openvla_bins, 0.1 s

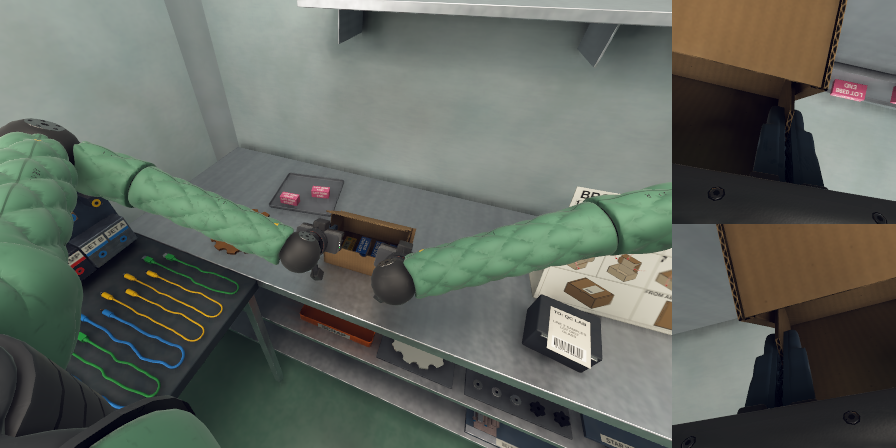R 181 66 732, 33 -22 92, -92 -29 26, 2. L -10 13 787, 32 -23 92, -94 -22 27, 2. Base. Camera 661, 0 -73 -69

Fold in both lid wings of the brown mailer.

128 128 128 128 128 128 0 128 128 128 127 127 127 44 128 128 128
